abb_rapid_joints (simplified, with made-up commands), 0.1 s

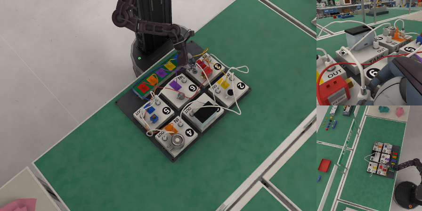R joints 14 48 -33 107 -1 -61 123, 534 -271 82, 59 34 -73, 50 -86 1, 4, tips 13 28 104, 13 50 105, 5 38 53, -9 36 47, -19 35 43. Torso joints 735. Base. Camera 1120 -949 1486, -36 26 -90, 68 73 -5
MoveAbsJ [14.2,48.2,-33.5,107.2,-0.8,-60.7,122.6], v10, fine, tool0;
g_MoveTo 3.9;
Set_thumb [12.8,27.5,104.2];
Set_index [13.3,50.2,105.2];
Set_middle [5.4,37.9,52.9];
Set_ring [-8.7,35.7,46.6];
Set_little [-18.5,35.4,42.8];
Set_torso [735.5];
Set_base [0.0,0.0,0.0];

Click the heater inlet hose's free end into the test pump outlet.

MoveAbsJ [14.4,48.0,-33.4,106.8,0.4,-61.0,122.6], v30, fine, tool0;
g_MoveTo 0.0;
Set_thumb [15.4,47.8,96.7];
Set_index [17.1,30.7,96.6];
Set_middle [5.4,37.4,53.2];
Set_ring [-9.0,35.1,47.1];
Set_little [-18.0,35.0,43.0];
Set_base [0.1,0.0,0.0];
